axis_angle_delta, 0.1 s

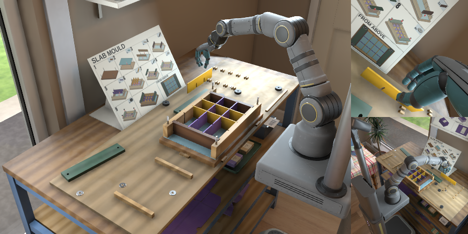R 610 -158 133, -2 -1 -100, 99 -15 -1, 16, tips 13 25 105, 18 54 105, 3 53 105. Base. Camera -190 1119 879, 49 -67 -56, -81 -59 -1

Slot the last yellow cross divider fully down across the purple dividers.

position: 2.7 -2.4 -2.3; rotation: 0.10 -0.09 0.99 10.0; gripper: 1.7; thumb: 0.0 0.0 0.0; index: 0.0 0.1 0.0; middle: 0.0 -0.1 0.0
base: 0.0 0.0 0.0
